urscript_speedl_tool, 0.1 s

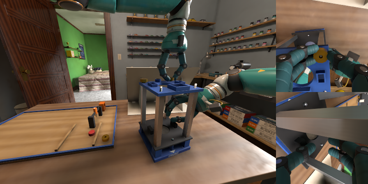R 127 188 307, -81 58 4, -58 -81 3, 22, tips 0 -20 145, 12 19 146, -12 19 146. L 128 49 358, 0 100 0, 98 0 18, 14, tips 0 16 145, 12 -14 146, -12 -17 146. Base. Head 19 17. Camera 285, 0 30 96, 100 0 0

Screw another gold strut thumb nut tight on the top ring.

speedl(in_tool([0.000, 0.000, 0.000, 0.00, 0.00, 0.00]), a=5) # right
rq_move(194) # right
set_thumb([0.000, 0.000, 0.000]) # right
set_index([0.000, 0.000, 0.000]) # right
set_middle([0.000, 0.000, 0.000]) # right
speedl(in_tool([-0.004, -0.003, 0.000, 0.00, 0.01, 2.20]), a=5) # left
rq_move(255) # left
set_thumb([0.000, 0.000, 0.000]) # left
set_index([0.000, 0.000, 0.000]) # left
set_middle([0.000, 0.000, 0.000]) # left
set_base([0.000, 0.000, 0.00])
set_head([0.00, 0.00])
